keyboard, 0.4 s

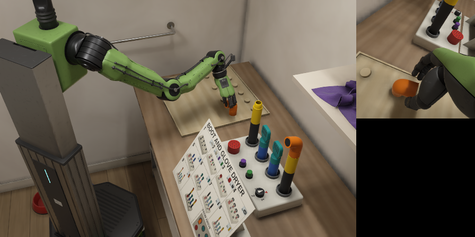R 223 1080 1337, 14 95 28, 29 23 -93, 47, tips 15 16 124, 24 78 125, 7 77 126, -10 40 66. Base. Camera 1187, -1 67 75, 100 2 0

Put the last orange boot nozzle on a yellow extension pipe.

> f20 q3 x14 thumb 0 5 0 index 0 -5 0 middle 0 -8 0
